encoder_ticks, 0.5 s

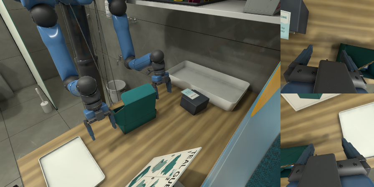R joints 1 17 106 -1 -104 1, 584 -226 128, 34 -1 -94, -4 -100 0, 94. L joints -4 15 110 -1 -105 2, 567 180 128, 34 -1 -94, -4 -100 0, 94. Torso joints 770. Base. Camera 1010 -358 668, -61 50 -62, 63 77 0
2058,2245,3259,2042,868,2061,94,1998,2223,3295,2041,849,2068,94,770,0,0,2048

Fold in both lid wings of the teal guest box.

2057,2244,3263,2040,866,2062,94,1981,2309,3208,2034,850,2082,94,770,0,0,2048
